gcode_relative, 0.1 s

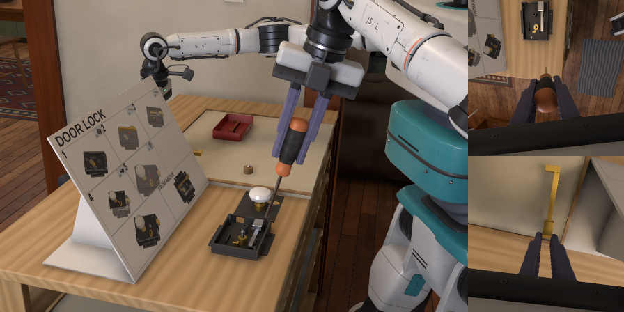R 612 -403 66, 1 0 -100, 38 92 0, 16. L 425 130 266, 23 -7 -97, -93 29 -24, 29. Base. Camera 673 896 610, -18 -90 -40, -98 19 2

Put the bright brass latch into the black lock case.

T1 G91 G1 X-9.5 Y11.0 Z7.7 A0.1 B0.1 C-2.4 S0.2
T2 G91 G1 X0.0 Y0.0 Z0.0 A0.0 B0.0 C0.0 S1.4
